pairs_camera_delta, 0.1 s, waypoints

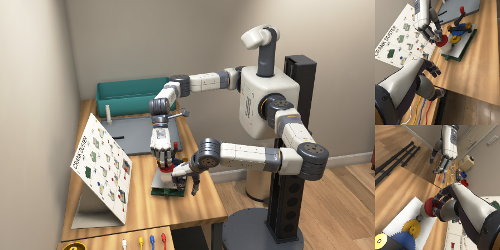R -81 148 1445, 5 90 43, 6 43 -90, 5, tips 15 37 123, 24 58 125, 2 55 123, -10 43 57, -21 42 51. L -1 226 1303, 2 89 46, 78 27 -57, 40, tips 15 -20 124, 23 -75 125, 6 -75 125, -10 -41 65, -22 -39 59. Base. Camera 926, -2 -89 -45

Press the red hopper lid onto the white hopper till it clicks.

R: position x=+0 y=+10 z=+5 rotation rx=+0.4 ry=-0.1 rz=+0.3 grip=-5 thumb thumb_x=+3 thumb_y=+35 thumb_z=-19 index index_x=-6 index_y=-24 index_z=-11 middle middle_x=+3 middle_y=-14 middle_z=-7 ring ring_x=+0 ring_y=+0 ring_z=+0 little little_x=+0 little_y=+0 little_z=-1 | L: position x=+0 y=+1 z=+0 rotation rx=+0.2 ry=-0.5 rz=-0.1 grip=+1 thumb thumb_x=+0 thumb_y=+0 thumb_z=+0 index index_x=+0 index_y=+0 index_z=+0 middle middle_x=+0 middle_y=+0 middle_z=+0 ring ring_x=+0 ring_y=+0 ring_z=+0 little little_x=+0 little_y=+0 little_z=-1 | base forward=+0 left=+0 turn_left=+0.0
